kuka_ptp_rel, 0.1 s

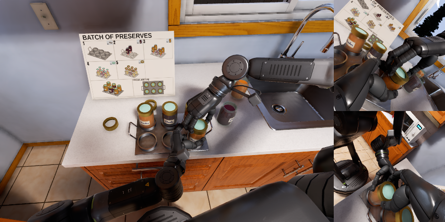R joints 104 73 -116 117 122 -58 -67, 324 -244 111, 0 -1 -100, -12 99 -1, 54, tips 14 10 125, 24 80 125, 6 80 125, -10 43 56, -22 41 51. L joints 33 4 -89 103 -37 -59 153, 322 -239 69, 22 -93 -28, -97 -23 0, 59, tips 15 -10 124, 23 -85 125, 7 -84 125, -10 -43 56, -22 -42 51. Torso joints 389. Base. Head -20 50. Camera 64 -29 567, 61 -22 -76, -34 -94 0

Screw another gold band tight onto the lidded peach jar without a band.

R: PTP_REL {A1 0.32, A2 2.38, A3 -0.36, A4 3.31, A5 -7.44, A6 3.37, A7 12.37}
R: GRIP(39.7)
L: GRIP(44.2)
